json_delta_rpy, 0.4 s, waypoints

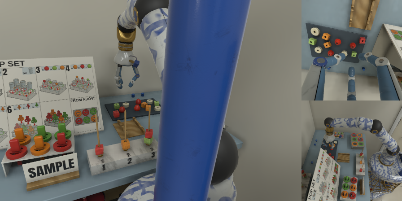R 629 -20 149, 6 3 -100, 35 94 4, 39, tips 0 -27 147, 24 14 146, -24 13 146. Base. Camera -178 248 438, 82 -41 -40, -43 -90 5

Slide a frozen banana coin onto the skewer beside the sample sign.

{"arm": {"position": {"x": 55.3, "y": -29.0, "z": -90.4}, "rotation": {"roll": 0.3, "pitch": 0.0, "yaw": 1.1}, "thumb": {"thumb_x": 0.0, "thumb_y": -0.2, "thumb_z": 0.1}, "index": {"index_x": 0.2, "index_y": 0.4, "index_z": 0.7}, "middle": {"middle_x": -0.1, "middle_y": 0.0, "middle_z": -0.1}}}
